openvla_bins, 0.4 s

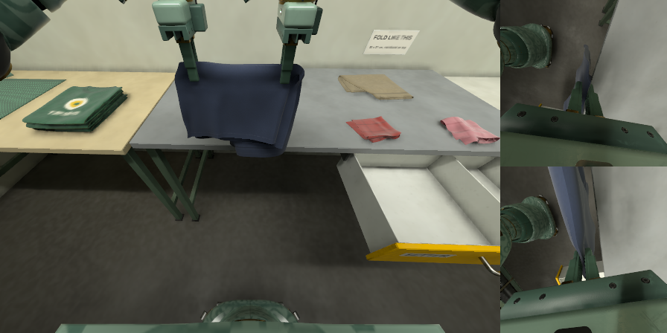R 78 -203 375, -1 65 76, 0 -76 65, 8. L -127 -211 378, 1 65 76, 0 -76 65, 8. Base. Head 0 50. Camera 1276, 0 -64 -77

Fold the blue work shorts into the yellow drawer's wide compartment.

128 128 128 128 128 128 10 128 128 128 128 128 128 11 128 86 128 128 128
